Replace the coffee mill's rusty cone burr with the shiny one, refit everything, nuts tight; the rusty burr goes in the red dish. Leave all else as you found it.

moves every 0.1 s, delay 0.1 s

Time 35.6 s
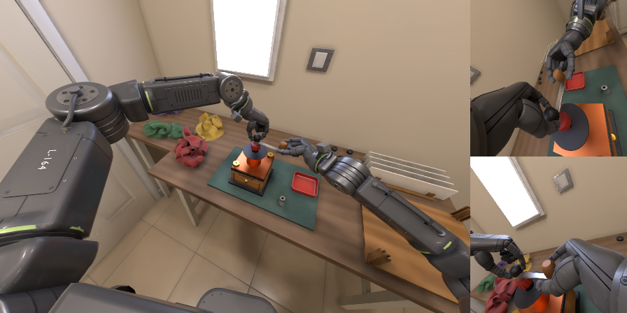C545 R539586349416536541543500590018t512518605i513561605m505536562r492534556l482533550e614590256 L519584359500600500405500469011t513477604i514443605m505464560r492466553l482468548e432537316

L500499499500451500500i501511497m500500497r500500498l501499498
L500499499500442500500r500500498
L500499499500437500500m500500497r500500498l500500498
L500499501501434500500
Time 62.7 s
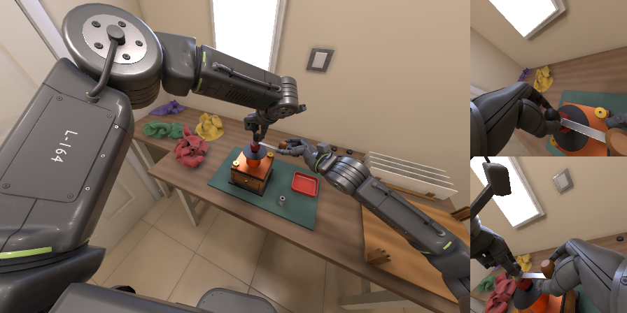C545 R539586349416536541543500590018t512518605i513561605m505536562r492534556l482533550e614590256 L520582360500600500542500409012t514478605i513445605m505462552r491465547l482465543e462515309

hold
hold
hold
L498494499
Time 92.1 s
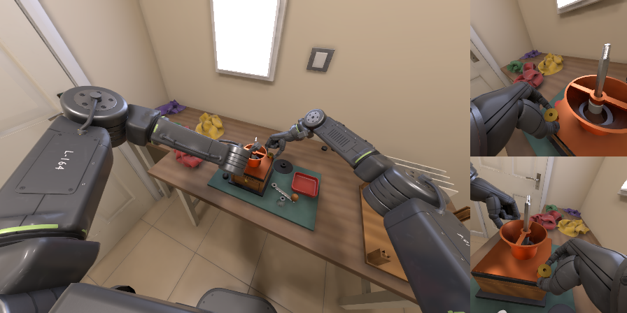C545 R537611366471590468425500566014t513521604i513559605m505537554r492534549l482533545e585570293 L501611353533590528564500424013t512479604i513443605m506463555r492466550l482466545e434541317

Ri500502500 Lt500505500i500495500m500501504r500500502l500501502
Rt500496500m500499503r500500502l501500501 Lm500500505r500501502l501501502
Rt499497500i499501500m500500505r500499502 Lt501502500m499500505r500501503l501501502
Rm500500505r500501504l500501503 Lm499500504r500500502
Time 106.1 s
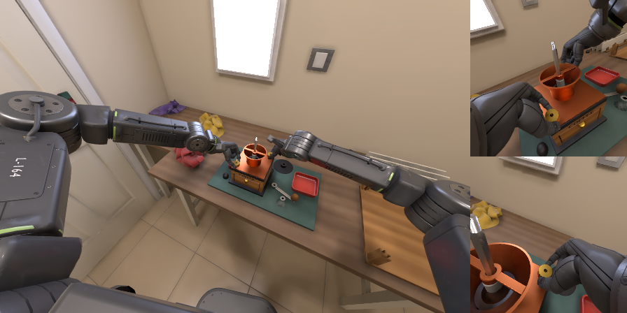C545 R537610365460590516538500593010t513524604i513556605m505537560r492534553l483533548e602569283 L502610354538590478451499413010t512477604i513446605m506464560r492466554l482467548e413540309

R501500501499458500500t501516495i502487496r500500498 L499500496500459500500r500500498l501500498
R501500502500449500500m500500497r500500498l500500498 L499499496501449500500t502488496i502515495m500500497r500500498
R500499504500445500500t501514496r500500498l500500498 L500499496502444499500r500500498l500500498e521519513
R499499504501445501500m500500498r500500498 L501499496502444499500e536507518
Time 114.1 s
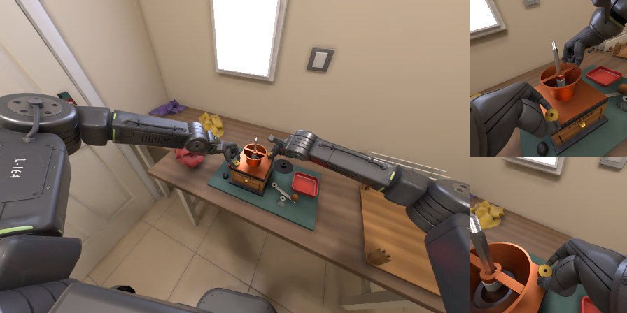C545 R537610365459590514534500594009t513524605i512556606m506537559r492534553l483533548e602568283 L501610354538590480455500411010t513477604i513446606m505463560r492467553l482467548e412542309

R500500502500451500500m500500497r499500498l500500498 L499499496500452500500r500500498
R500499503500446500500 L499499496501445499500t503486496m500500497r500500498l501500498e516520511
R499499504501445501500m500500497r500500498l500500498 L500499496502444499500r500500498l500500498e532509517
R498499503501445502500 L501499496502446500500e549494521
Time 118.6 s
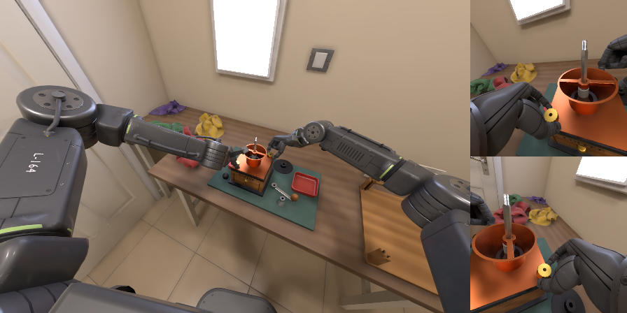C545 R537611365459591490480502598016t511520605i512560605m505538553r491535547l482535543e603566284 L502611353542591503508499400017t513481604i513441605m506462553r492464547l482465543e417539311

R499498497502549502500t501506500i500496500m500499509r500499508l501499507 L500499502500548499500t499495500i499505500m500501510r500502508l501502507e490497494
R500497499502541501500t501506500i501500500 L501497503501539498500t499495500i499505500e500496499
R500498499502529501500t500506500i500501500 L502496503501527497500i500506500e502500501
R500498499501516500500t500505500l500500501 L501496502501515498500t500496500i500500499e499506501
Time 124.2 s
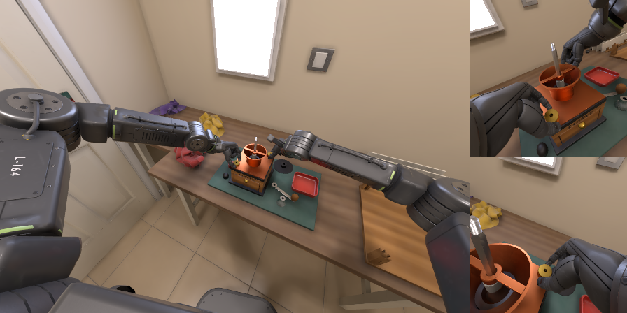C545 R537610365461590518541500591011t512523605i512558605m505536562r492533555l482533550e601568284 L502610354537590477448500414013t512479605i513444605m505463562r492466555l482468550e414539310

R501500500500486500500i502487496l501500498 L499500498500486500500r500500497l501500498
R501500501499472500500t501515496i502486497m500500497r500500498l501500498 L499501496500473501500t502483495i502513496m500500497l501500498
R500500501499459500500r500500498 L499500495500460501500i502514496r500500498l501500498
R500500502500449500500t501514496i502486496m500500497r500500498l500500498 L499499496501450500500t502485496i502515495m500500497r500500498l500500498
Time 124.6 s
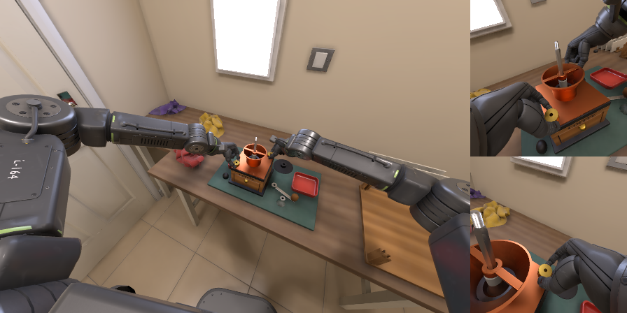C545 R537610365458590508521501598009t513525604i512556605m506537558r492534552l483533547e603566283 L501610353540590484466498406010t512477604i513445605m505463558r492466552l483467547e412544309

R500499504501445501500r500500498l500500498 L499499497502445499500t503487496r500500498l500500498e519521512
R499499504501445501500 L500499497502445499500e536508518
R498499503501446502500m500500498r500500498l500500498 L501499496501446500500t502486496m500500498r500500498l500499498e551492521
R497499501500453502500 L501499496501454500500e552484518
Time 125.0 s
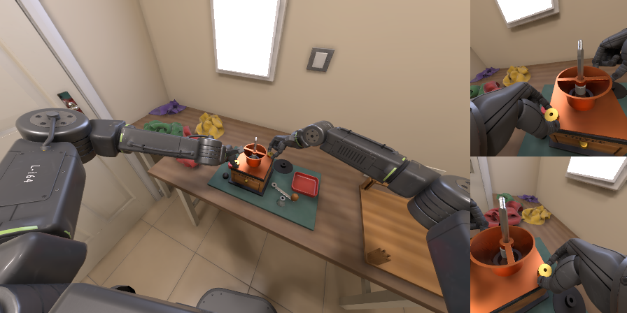C545 R537610366462591482460502592009t514524604i512556605m506537556r492533550l482533545e597568288 L501610354542590511528499404010t513477604i513445605m505463556r492466550l482467545e421548314

R497499500500463502500 L501499496501464501500e549478513
R497499499500476501500i502488497m500501498r499501499l500501499 L500499497500477501500m500499498r500499498l500499499e537479507
hold
R498499498500495500500
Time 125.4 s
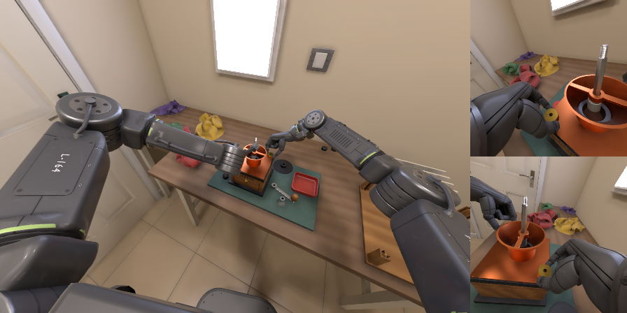C545 R537610366471590468427500568010t514523604i513555605m506537554r492534548l482534544e585569293 L501610353534590527563500422011t512477604i513445605m505463553r492466548l482466544e433541317

hold
Rt500515495i502487496r500501499l500501499 Lr499499499l500499499
hold
R499499498500501500500t500511497i502491497r500501500 L500499498500501500500t502489497i501510497r500499500
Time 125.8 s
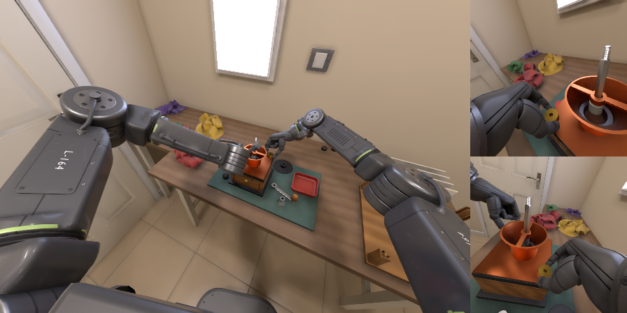C545 R537610366471590467425500566010t513524604i513555605m506538553r491535547l482535543e585569294 L501610353533590528564500423011t512477604i513445605m505462553r491465547l482465543e434541317

R500499498500508500500t500503499i500497499r500500501l500499500 L499499498500507500500t500497499i500503499r501500500l500501501e498493498
R500499497500517500500t501500500i500501500r500499501l500499501 L499499499500517500500t500501500i500499500r501501501
R502499497500532499500t501499500i500502500 L498499500500531500500t500502500
R502499496500544499500t501499500i500502500 L498499501500543500500t500502500i501499500
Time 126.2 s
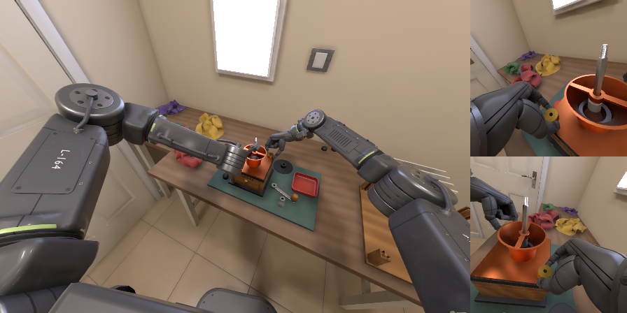C545 R537610366468590471434501575012t513522604i513556605m506538553r492534548l481534543e592569290 L501610353536590523555500416013t512478604i512443605m505462553r492465547l481466543e429539316

R501499495501552500500t500498500i500503500 L498499502500550500500t500503500i501498500
R500499493501554501500t500495500i500505500m500500502r500500501l501500501e528491481 L499499502500553499500t500505500i500495500m500501502r500500501l501500501e459503483
R499499493501553502500m500500505r500500503l501499503e515499488 L499499502500553499500m500501505l501501503e470503486
R499498495501551502500t500503500i500499500m500499509r500500507l501499506 L500500502500552499500t500498500i499502500m500501509r499501508l501501506e485499492
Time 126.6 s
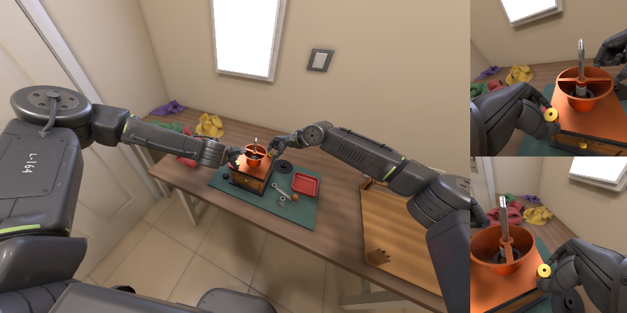C545 R537611365459591493487501599018t513519604i513561605m506537554r492534549l482534544e603566283 L502611353542591499500499400018t512482604i513439605m505463554r492465548l482466544e416539311

R499497498502545502500t500506500i500496500 L500498503501544499500t501495500i500505500r499501507e497494497
R499497499502536501500r500500504 L501496504501534498500e500500500
R500498499501523500500t500505500i500496500 L501496503501520498500t500496500i501500500
Rt500499500i500496500 L501497501t500497500i500499500l500500501
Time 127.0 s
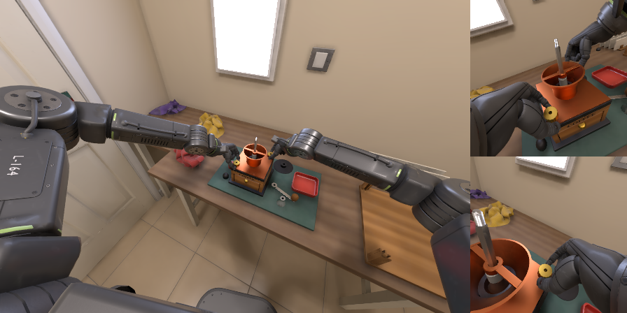C545 R537610365459590516536500593012t513523605i513559605m506536562r492534555l482533550e602568284 L501610353537590478452499412013t513478604i513442605m505464562r492467555l482467550e414538309

Rt500502499i500499500 Lt500499500i500503500e499507501
R500500499500499500500t501508498i501494499m500500499r500500499l500500499 L501500499501499500500t501493498i501510498m500500499r500500499l500500499e497508500
R500500500500492500500t502514496i502489497m500500497r500500497l500500498 L500500498500493500500t501487496i502515496m500500497r500500497l500500498e495508499
R501500500500483500500 L500500497500484500500t501485496i502514496
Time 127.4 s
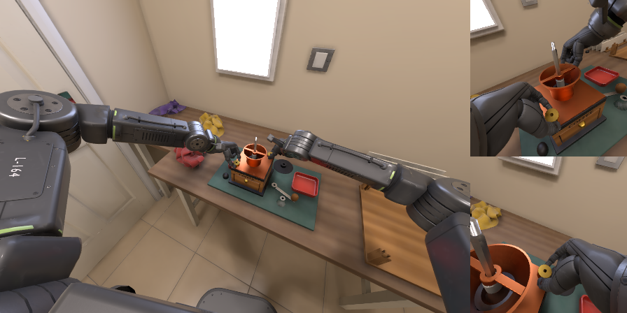C545 R537610365460590518540500591011t512523604i513557605m506536561r492534555l482533549e602568284 L502610354537590478449500414012t513478604i513445605m505464561r491467555l482467550e413540309

R501500501499469500500t502511498i501491498m500500497l501500498 L499500496500470501500t501485496m500500497l501500498
R500500501499457500500t501506499i500495499m500500497r500500498l501500498 L500500495500458501500m500500497r500500498l501500498
R500499503500449500500t500507499i500494499r500500498 L499499496501449500500t503488497i501514496r500500498
R500499504501445501500t499508498i501491498m500500497r500500498l500500498 L500499497502445499500i501515495m500500497r500500498l500500498e524517514
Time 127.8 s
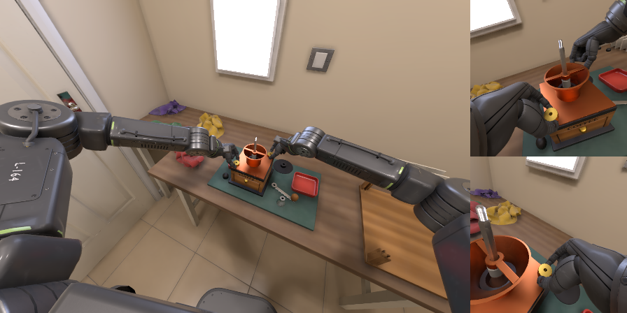C545 R537610365458591500504502600010t514525604i513558605m506537557r492534552l483533547e603566283 L501610353541591491482498402009t511475604i514444605m505463557r492467552l482467547e412547310

R499498504501445501500t499509497i502489497r500500498l500500498 L500499496502445499500e537505518
R498498503501446502500t499512497i502488497m500500498r500500498 L501499496501447499500m500500498r500500498l500500498e551489520
R497498501501454502500t499514496i502488497m500500498r500500498l500501498 L501499496501456500500e552485517
R497498500501465502500t498513496i501490497 L501499496501467501500t502489497i501512497m500500499e548477512
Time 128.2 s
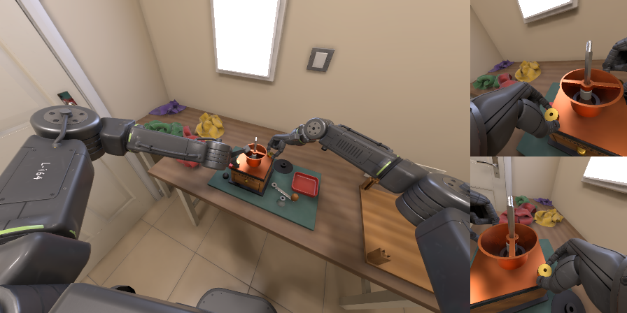C545 R537610366465590475444502583010t515524605i513555605m506537555r492534549l482533545e592569290 L502610353540590519544499410010t512476604i513445605m505463555r492467550l482467545e426545316

R498498498501485501500t499506499i500496499m500501500r500501500l501500500 L500499497501485501500t501495499i501505499e529479505
R499498497500503500500t500500499i500501500m500500501r500500501l500499501 L499499498500503501500t501500500i501500500m500500501r500500501l500500501
R500499497500524499500t500499500i500502500 L498499500500523501500t501501500i501499500m500500501e482491493
R502499496500540499500t500499500i500502500 L498499501499539501500t501502500i500499500
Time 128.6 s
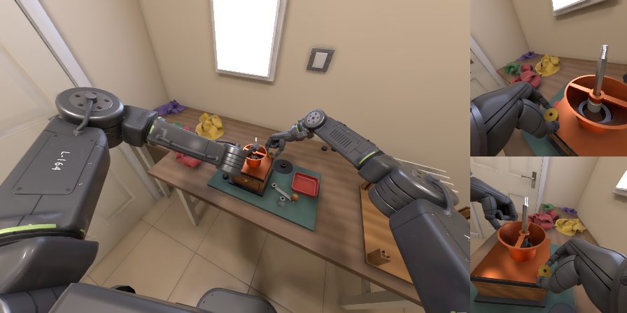C545 R537610366468590470432500573012t514522605i513557605m506537554r492534549l482533544e591569291 L501610353536590525557500418012t512477604i513443605m505464555r492467550l482467545e430540316

R501499495500550499500t500498500i500502500 L499499502500549500500t500502500i500499500e459494484
R500499493500553501500t501497500i501504500e531488479 L499500502500553500500t500505500i500496500e460499483
R498499493501553502500e518496486 L498500502500553500500t500506500m500500504r500500503l500500501e467501485
R498499495501552502500t499500500i500501500m500500505r500500503l500500503 L498500502499553500500t500501500i500499500m500500507l501501503e479500490
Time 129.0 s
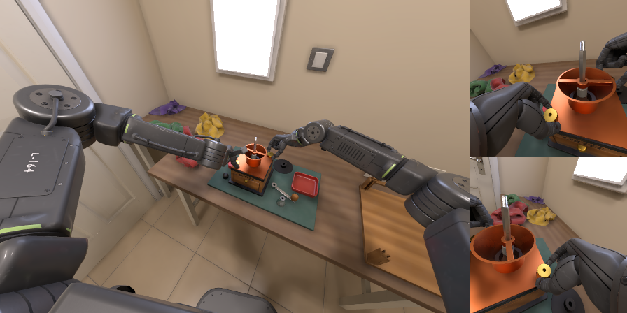C545 R537610365459591491482502598016t515519605i513560605m506537555r492534550l482533545e603565284 L502610353543590502505499400017t513481604i513440605m505463555r492467550l482467545e417538311

R499498497502547501500t498506500i499497501m499500508r500500506l500500506 L500498502500547499500t500495500i499505500r500499505l501500504e492495495
R500497499502539501500 L501497504501537498500e499497499
R501498499501527500500t499506500i500495500 L502496503502524498500t500495500i500501500l500500502e501502501
Rt499500500i500493500m500500501 Lt500496500e499507501
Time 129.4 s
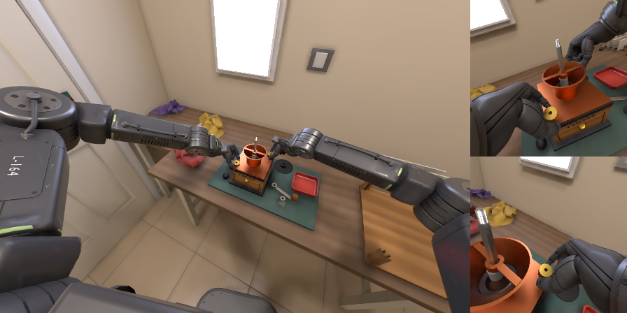C545 R537610365459590515534500594013t513522605i513559606m505536562r492533555l482533550e602567284 L501611353538590479454499411013t513479604i512442606m506464562r492466555l482467549e415538310

Rt500504499i500495499 L501498499501505499500t500496499i501506499
R500500499500501500500t501511497i501491497m500500498r500500499l501500498 Lt501490497i501512497m500500498r500500498l500500498
R500500499500495500500t502516495i502486495m500500497r500500497 L500499499500495500500t501485495i502517495m500500497e498506500
R500499500500487500500t501511497i501492498 L500500498500487500500i502514496r500500497l501500498e495508499
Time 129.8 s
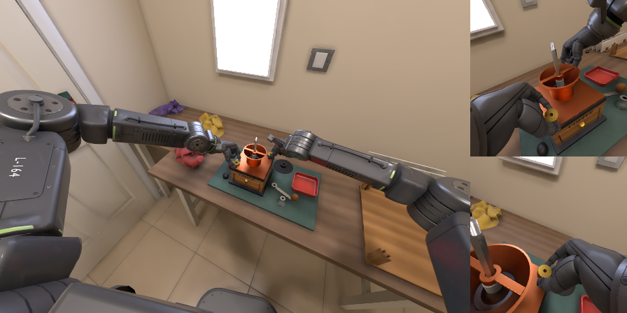C545 R537610365461590518541500591011t513523605i513557605m505536561r492534555l482533549e601568284 L502610354537590478448500415012t513479604i513445605m506463561r492466555l482467549e414540310

R500499500500473500500t500508498i501493499m500500497r500500497l500500498 L499500496499474501500t502484496m500500497l501500498
R500500501499460500500l500500498 L499500496500461500500r500500498
R501500502500450500500i501492498m500500497r500500498l500500498 L499499496501451500500t502487497i501513496m500500497r500500498l500500498
R500499504500446501500i501490497r500500498l500500498 L499499497502445499500i501515495r500500498l500500498e519519512
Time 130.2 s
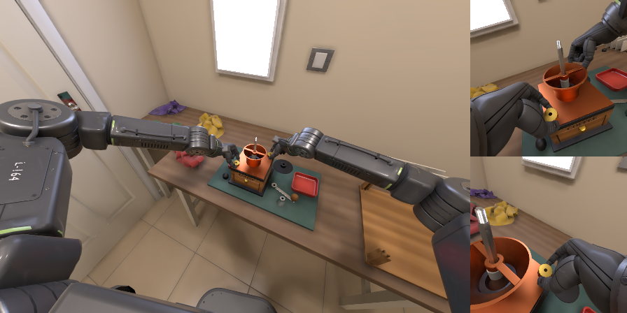C545 R537610365458591502508502600010t513524604i513558606m505537558r492534552l482533547e603565283 L502611353541591489478498403010t512476604i514444605m506463557r492466552l483467547e412546310

R499499504501445501500t501509498i502488497m500500497r500500498 L499499496502444499500m500500497r500500498e533508517
R498498503501446502500t500511497i502487497r500501498l500501498 L500499496501446499500t501487496i502515495r500500498l500499498e548492520
R497498501501451502500t500514496i502487497m500500498 L500499496501453500500m500500498r500500498e552484518
R496498500501461502500t499516495i501486496m500501498r499501498l500501498 L500499496500464501500e549477513
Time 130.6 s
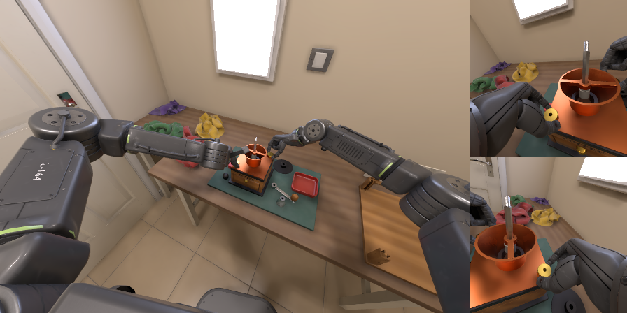C545 R537610366464590476448502585011t514523605i513556605m505537555r492534549l482534545e593568290 L502610353540590517541499409010t513477604i513445605m506463554r492466550l482467544e425546315

R497498499501474501500t500517495i502485496 L499499496500476501500e537478507
Rr499501499l500501499 Lt502486496m500499499r500499499l500499499e522484503
Rt500516495r500501499
Rt500514496i502488497
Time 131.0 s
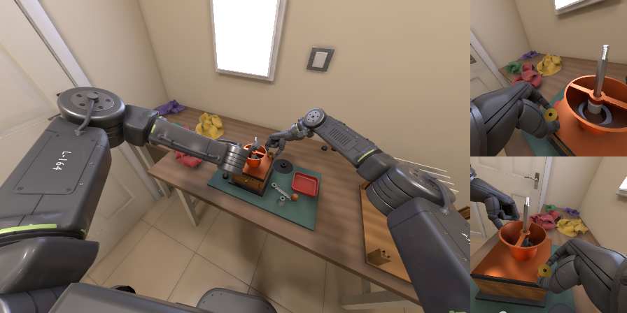C545 R537610366471590468425500566011t514523605i513556606m505537553r491535548l482535543e585568293 L501610353533590528564500423010t513477604i513445605m506463553r492466548l482466543e434540317

Rr500501499
L499499498500500500500r499499499
Rt500515496i501487496
hold
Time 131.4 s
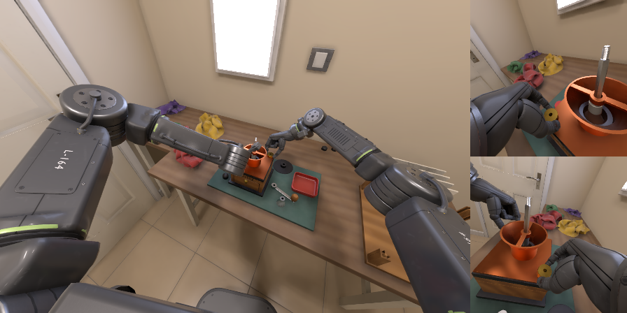C545 R537610366471590467425500566011t513523605i512556605m505537553r491536547l482535543e585568294 L501610353533590529565501424011t513477604i513445605m506462553r491465547l482465543e434540317

L499499499500500500500
R499499498
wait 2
R499499498500507500500t501513496i502489497 L499499498499507500500t500488497i502512497r500499500
R500499498500516500500t500505499i501495499 L498499498499516500500t500495499i501505499
R501499497500531500500t500499500i500501500 L497499500499531500500t500501500i500499500r500501500e470497491
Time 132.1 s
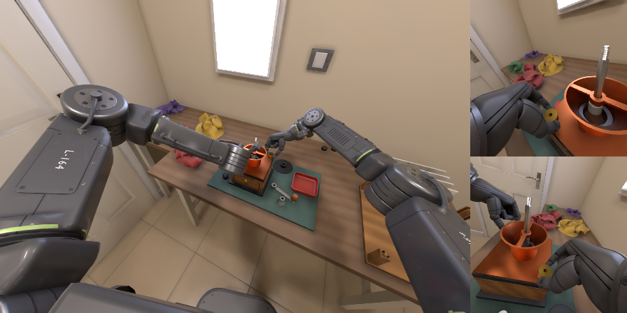C545 R537610366470590469428500569011t512523605i513556605m505537553r491536547l482535543e588569292 L501610353534590527562500421011t513477604i513445605m506462553r491464547l482465543e432540316

R502499496500543499500 L498499501500543500500t500501500r500501500
R501499495500551500500t501499500i500502500 L498499502500551500500t500502500i500499500e456494483
R500499494500554501500t501498500i500503500e529487481 L498499502500553500500t500502500i500498500e459498483
R499499493501553502500t501495500i500505500e516495488 L499499502500553499500t500504500i500496500e469501486
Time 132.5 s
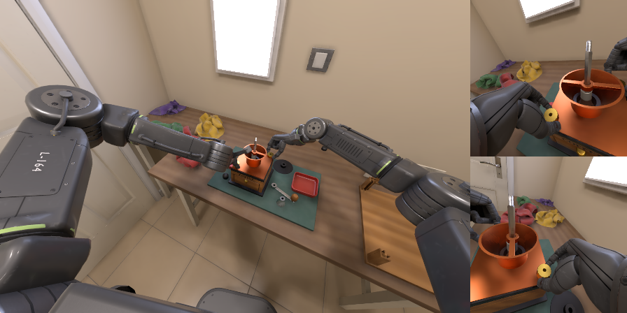C545 R537610366461591486470502595014t512521605i513558606m505537553r491536547l482535543e602565285 L501610353542591507518500402014t513479604i513443605m506462553r491465547l482465543e419538312

R499499495501552502500t500503500i500498500m500499509r500498509l501498507 L500499501499552499500t499498500i499500500m500501510r500501508l500502507e482499491
R499498497502546501500t500507500i500494500 L501498502500545498500t499495500i500501500e495494496
R499497499502537501500t500507500 L501496503501536498500i500501500e501497500
R500497499502524500500t500506500i500499500 L501496503502522498500t500495500e500504501
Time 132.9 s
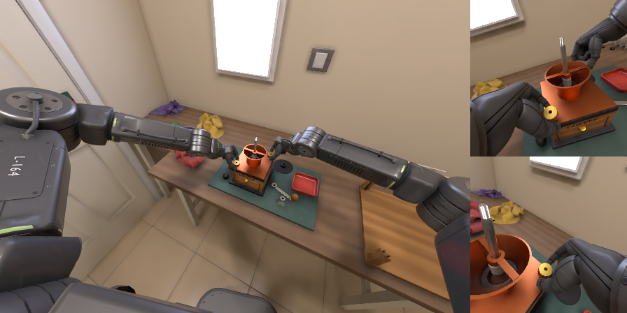C545 R537610365458590511527501596011t512524605i512558606m505536561r492534554l482533549e602566284 L501611353538590481460498408013t513478604i512441606m506464561r492466554l482467549e415537310

R501498499501512500500t501504499i501494499 L501497501t500501500i500501500
Rt502511497i501489497m500500499r500500499l500500499 Lt501494499i501506499m500500499
R500500500500500500500t503516494i502484495m500500497r500500497l500500498 Lt501488497i502512497m500500497r500500498l501500498e497508500
R500499500500493500500t503517494i502484495 L500500498500493500500t501484495i502514496e497508500
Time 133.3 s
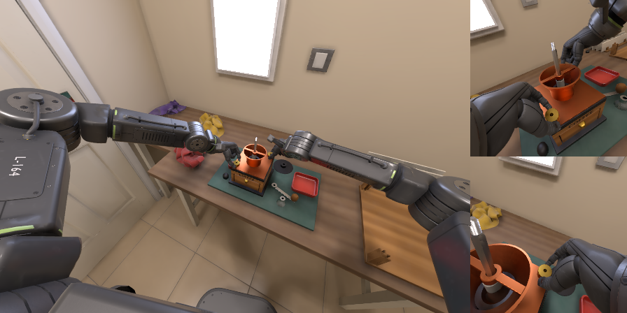C545 R537610365461590518541500591010t511524605i513556606m505536561r492534555l482533549e601567284 L502610354537590477448500414011t513478605i513444605m506463562r492466555l482467550e414539310

R500499500500484500500t504517494m500500497r500500498l501500498 L500500497500485500500m500500497r500500497
R500499500499470500500m500500497r500500498l501500498 L499500496500472500500t501484495i501513496m500500497l501500498
R501499501499458500500t503516495r500500498 L500499496500459500500r500500498
R500498502499450500500m500500497r500500498l500500498 L499498497501450500500t503486496i502514496m500500497r500500498l500500498
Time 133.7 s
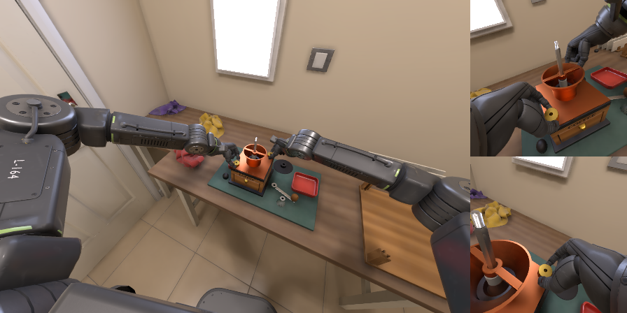C545 R537610365458590508519501598009t513525604i512556605m505537557r492534552l483533547e603565283 L501611353540590484467498406009t511475604i513444605m506463558r492466552l483467547e411544309

R500498504500447501500 L499497497502446499500r500500498l500500498e519517512
R499497504501447501500i503484495m500500498r500500498l500500498 L500497496502446499500e534506517
R498497503501447502500 L501497496501447499500m500500498r500500498l500499498e549490520
R497496501501453502500t500516495m500501498r500501498l500501498 L501497496501455500500e552479517
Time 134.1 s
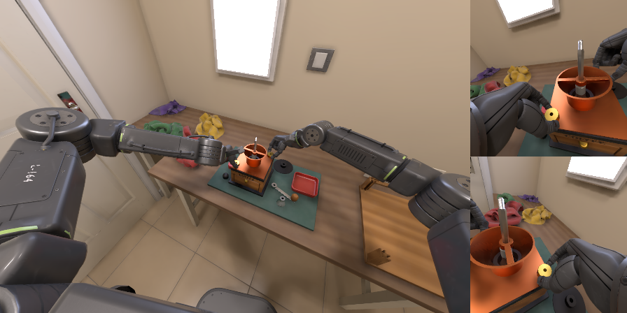C545 R537610366462591481460502591009t514524605i513555605m505537555r492534550l482533545e597567288 L501610353542590512528499404009t512476604i513445605m506463556r492466550l482467545e421547314

R496496499501463502500 L501497497501465501500e548473512
R497496498501476501500 L500497497501477501500t504485496m500499498r500499498l500499499e536475506
R498496497
R499497498500495500500t502516495r500501499l500501499 L499496498e512485500
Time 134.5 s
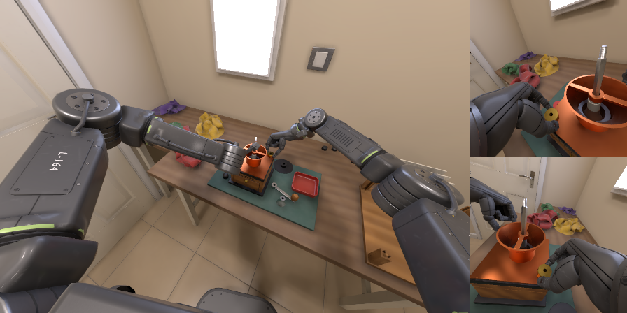C545 R537609366470590468426500568010t512524605i513555605m505537553r492534548l482534543e586568293 L501609353534590528563500422010t511476604i513444605m506463553r492466548l482466543e434539317

Le507487499
hold
Lt505485496r500499499l500499500
hold
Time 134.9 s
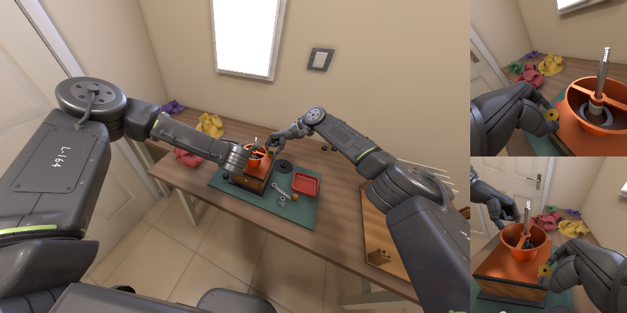C545 R537609366471590467425500566010t513524605i513555605m505537553r492535547l482535543e585568294 L501610353533590528564500423010t511476604i513445605m506462553r492465547l482466543e435536316

hold
hold
hold
R500499497
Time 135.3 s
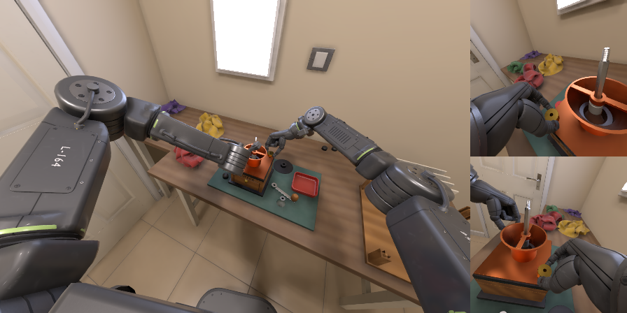C545 R537609366471590467425500566010t513524605i513555605m505537553r492535547l482535543e585568294 L501609353533590528564500423010t512476605i513445605m506462553r492464547l482465543e436536316

hold
hold
R500498498 L499497499500501500500t505486496i501513496
R500496498 L499499499500507500500t503493498i501506498
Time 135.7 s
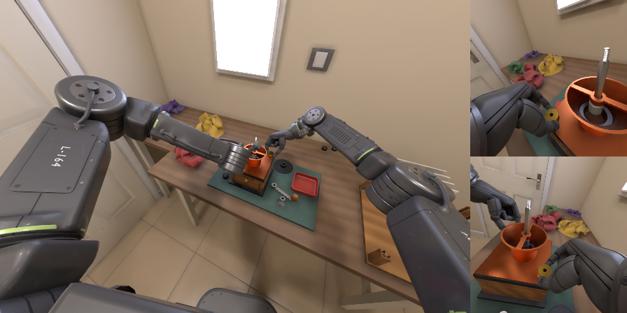C545 R537609365471590467425500566010t513524605i513555605m505537553r492535547l482535543e586568293 L501610353533590528564500423010t512476605i513445605m506462553r492464547l482465543e436536316

R500494498 L499500499500515500500t499500500i501500500
R499492498 L498501500500529500500t500501500i501499500
R499492498t502517495i501486496r499501499 L498500501500542500500t499502500i500499500e455507488
R499492498 L498500502500552500500t500502500i500498500
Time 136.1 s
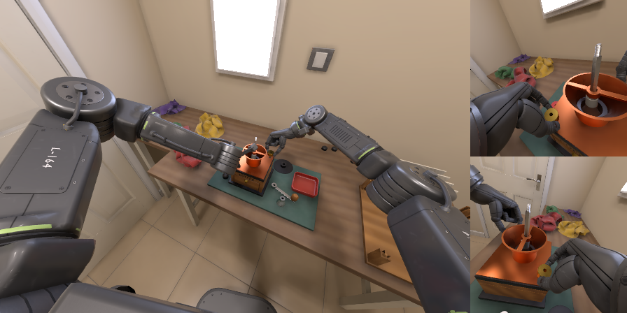C545 R537607366471590467425500566010t513524605i513555605m505537553r492536547l482535542e586567294 L501610353539590517540500408013t512478605i513442605m506462553r492464547l482465543e427537315

R500493499 L498500502499556500500t500503500i500497500e454507483
L499500502499556500500t500507499i500495500m500501504r500502502l500500502e469505487
L500499502500553499500t501496500i499502500m499501510r500502509l501503507e484499492
L501498502501544498500t501494500i499504500e496496497
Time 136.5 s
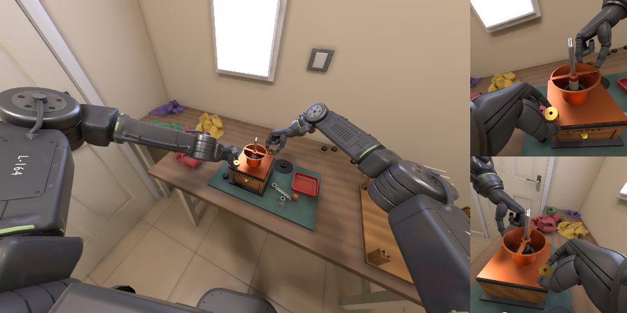C545 R537605366471590467425500566009t513525605i512556605m505537553r491536547l482535542e586566294 L501611353540591488476498403018t512482604i513439605m506464557r492466550l482466545e415538310

L502497503501533497500t501494500e500500500
L502497502501519498500t500495500i500501500
R500498498 Lt500497499i501503499
Lt500490497i501509498m500500499r500499499l500499499e499507501
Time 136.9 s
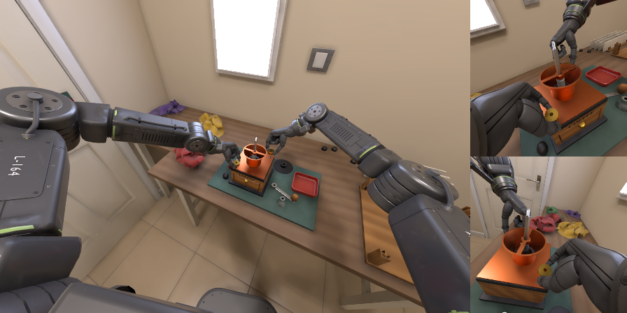C545 R537605366471590467425500566009t513525605i512556605m505537553r491536547l482535542e586566294 L501610354537590477448500414014t513479605i513442605m505464562r492467556l482468550e415538310

L500499498500499500500t501484495i502514496m500500497r500500497l500500498e496510500
L500499498500492500500t502483495i502513496e495509499
L499499497500483500500i502513496m500500497r500500498l501500498
L499500496500469501500m500500497r500500498l501499498
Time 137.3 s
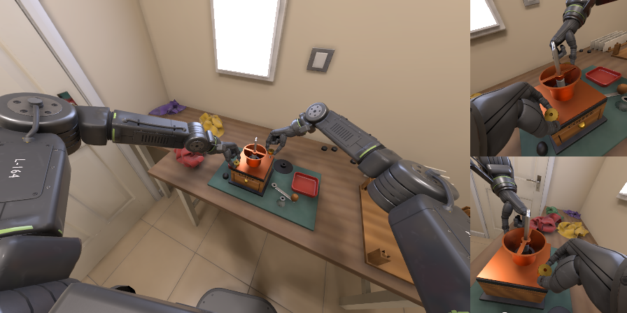C545 R537605366471590467425500566009t513525605i512556605m505537553r491536547l482535542e586566294 L501610353538590480455499411010t513477604i514445605m505463559r492466553l482467548e413541309

L499499496500456500500r500500498
Rt500516494 L499498496501447499500t501487496i501512497m500500497r500500498l500500498
L499497496502443499500t501486496i501513496r500500498l500500498e527513515
L500497496502444499500i501514496m500500498r500500498e541500519
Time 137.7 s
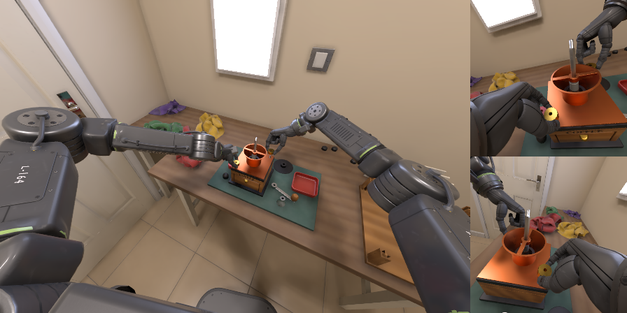C545 R537605366471590467425500566009t513525604i512556606m505537553r491536547l482535542e586566294 L501610353543590503509499400010t514476604i514444605m505463556r492466550l483467545e414548311

L501497496501448500500m500500498r500500498l500500498e553483520
L501497496501458500500l500499498e553479516
L500497496501469501500e545474510
L500498497500482501500m500499499r499499499e531480505
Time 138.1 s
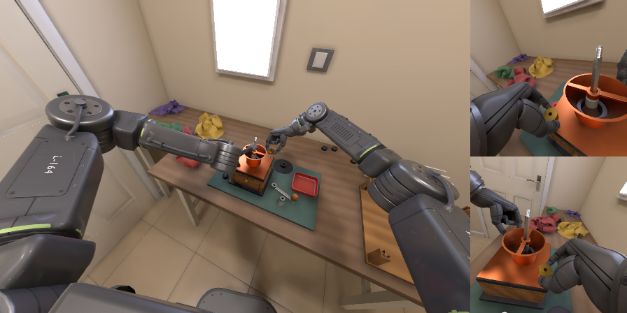C545 R537605366471590467425500566009t512525604i512556606m505537553r491536547l482535542e586566294 L501610353536590526558500419010t513476604i513444605m505463554r492466548l482466543e430542316

Le519483501
L499498499t501488497i502512497l500499500
L499498499500499500500t500493498i501508498r500499499e506490499
Lt500495499i501506499
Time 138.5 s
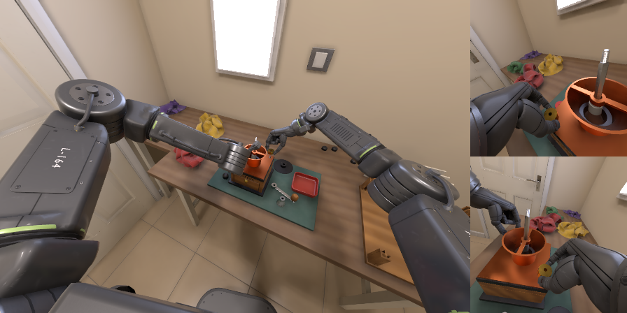C545 R537605366471590467425500566009t512525604i512556606m505537553r491536547l482535542e586566294 L501609353533590528564500423011t513476604i513444605m505462553r491465548l482465543e435537317

Lt500494499m500500501r500499500
Ll500501501
Lr500500501
hold
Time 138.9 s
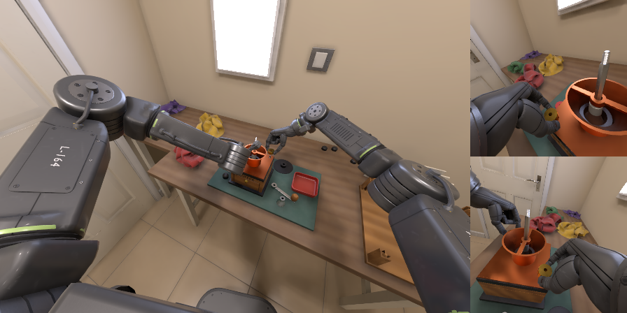C545 R537605366471590467425500566009t512525604i512556606m505537553r491536547l482535542e586566294 L501609353533590528564500424012t512477605i513443605m505462554r492465548l482466544e435536316

Rt501515495i503484495
R501498498 L500496498
R503495498500501500500 L500492498e502490498
R508493497500504500500 L500487501500501500500e501487497
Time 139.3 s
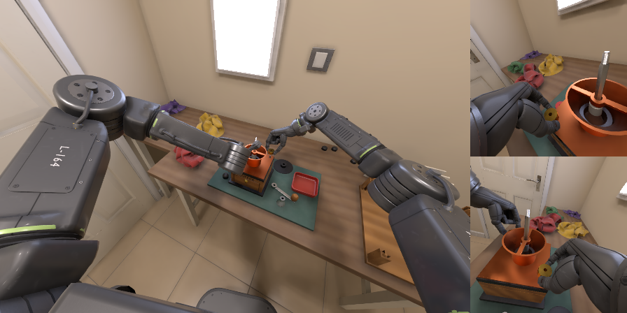C545 R537605366471590467425500566009t512525604i513556606m505537553r491536547l482535542e586566294 L501608353533590528564500424011t512477605i513443605m505462554r492465548l482466544e436535316

R515493496500507500500 L500485505500503500500
R523495496500510500500 L501487513500506500500
R530497497500512500500 L502491523500510500500
R537502499500516500500 L503494534500515500500
